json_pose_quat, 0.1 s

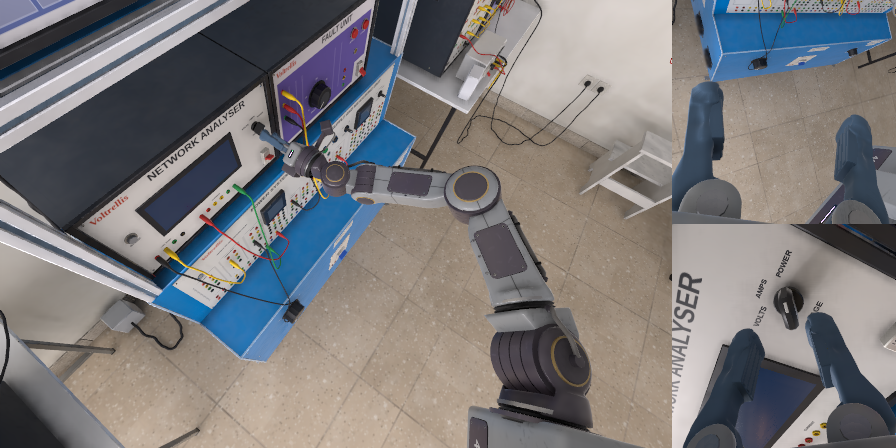R 551 -569 190, 93 -38 0, -24 -59 -77, 28. L 338 133 440, 34 -65 -68, -72 -64 25, 72. Base. Camera 340 -140 726, 4 -44 -90, -97 -23 7
{"right": {"position": [0.551, -0.569, 0.190], "rotation": [0.172, -0.572, 0.418, -0.685], "gripper": 0.028}, "left": {"position": [0.338, 0.133, 0.440], "rotation": [0.264, 0.854, -0.331, 0.302], "gripper": 0.072}, "base": [0.000, 0.000, 0.000]}

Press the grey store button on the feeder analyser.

{"right": {"position": [0.542, -0.524, 0.189], "rotation": [0.156, -0.601, 0.374, -0.689], "gripper": 0.000}, "left": {"rotation": [0.263, 0.854, -0.331, 0.302]}}
